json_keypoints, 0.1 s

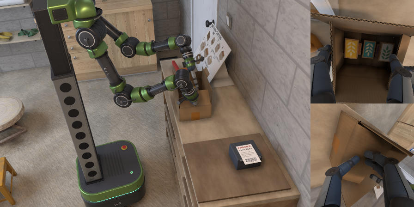R 528 -353 139, 18 62 -77, -42 75 51, 10, tips 0 -15 145, 12 13 146, -12 13 146. L 608 -222 173, 21 -3 -98, -17 -99 -1, 126, tips 0 75 145, 12 -77 146, -12 -78 145. Base. Camera 37 -1640 1193, 18 77 -61, 96 -28 -8
{"right": {"points": [505.9, -426.9, 230.8, 534.0, -364.3, 131.2, 521.2, -341.4, 146.5], "thumb": [0.0, -14.7, 145.2], "index": [11.5, 12.5, 145.6], "middle": [-11.5, 12.9, 146.0]}, "left": {"points": [582.9, -218.8, 290.5, 595.2, -294.1, 172.6, 620.4, -150.2, 173.8], "thumb": [0.0, 75.2, 145.3], "index": [11.5, -76.7, 145.5], "middle": [-11.5, -78.3, 144.7]}, "base": [0.0, 0.0, 0.000]}

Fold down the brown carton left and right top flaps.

{"right": {"points": [508.7, -413.4, 205.7, 537.0, -351.3, 105.6, 523.3, -326.9, 122.1], "thumb": [0.0, -15.1, 145.4], "index": [11.5, 14.1, 146.7], "middle": [-11.5, 15.2, 147.0]}, "left": {"points": [576.1, -255.7, 262.5, 588.9, -329.3, 145.0, 613.3, -190.1, 145.4], "thumb": [0.0, 76.0, 145.4], "index": [11.5, -73.8, 146.7], "middle": [-11.5, -73.7, 146.9]}}
